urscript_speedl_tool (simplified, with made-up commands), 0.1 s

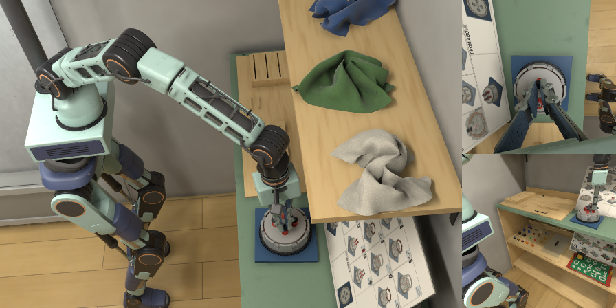R 24 1148 709, 8 100 -6, -97 7 -23, 8. Base. Camera 2109, -7 77 63, 100 9 0

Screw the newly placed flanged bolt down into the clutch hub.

speedl(in_tool([0.000, 0.000, 0.000, -0.04, 0.04, 2.28]), a=5)
rq_move(255)
set_base([0.000, 0.000, 0.00])
